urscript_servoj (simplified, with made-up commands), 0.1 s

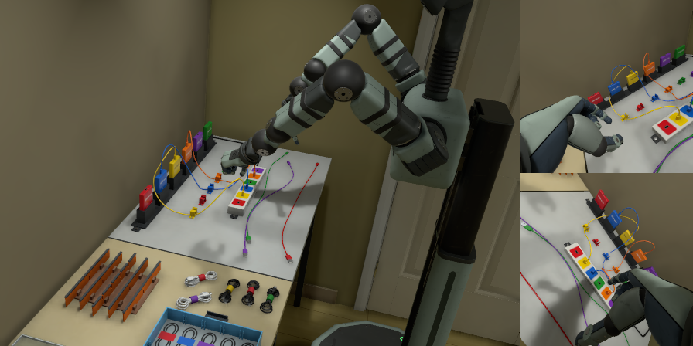R joints 140 10 26 111 27 -12 -4, 477 -128 211, -32 -3 -95, 94 7 -32, 61, tips 12 -11 103, 13 89 104, 5 37 62, -8 33 55. L joints 136 23 11 108 -6 5 -5, 557 150 223, -1 -45 -89, -100 0 1, 13, tips 13 -21 104, 13 -58 105, 5 -37 63, -8 -34 56. Torso joints 769. Base. Camera 216 1481 945, 18 -87 -46, -96 -25 10
right: servoj([2.4352, 0.1663, 0.4620, 1.9449, 0.4644, -0.2133, -0.0625])
right: rq_move(62)
right: set_thumb([0.012, -0.011, 0.103])
right: set_index([0.013, 0.089, 0.104])
right: set_middle([0.005, 0.037, 0.062])
right: set_ring([-0.008, 0.033, 0.055])
left: servoj([2.3706, 0.4080, 0.1959, 1.8901, -0.1088, 0.0811, -0.0898])
left: rq_move(213)
left: set_thumb([0.013, -0.021, 0.104])
left: set_index([0.013, -0.058, 0.105])
left: set_middle([0.005, -0.037, 0.063])
left: set_ring([-0.008, -0.034, 0.056])
set_torso([0.769])
set_base([0.000, 0.000, 0.0000])

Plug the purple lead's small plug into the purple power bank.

right: servoj([2.3443, 0.1496, 0.4489, 1.9259, 0.4638, -0.1572, -0.0048])
right: rq_move(63)
right: set_middle([0.005, 0.037, 0.063])
right: set_ring([-0.009, 0.034, 0.055])
left: rq_move(212)
left: set_index([0.012, -0.058, 0.106])
left: set_middle([0.005, -0.036, 0.062])
left: set_ring([-0.008, -0.033, 0.056])
set_base([0.000, 0.000, 0.0002])
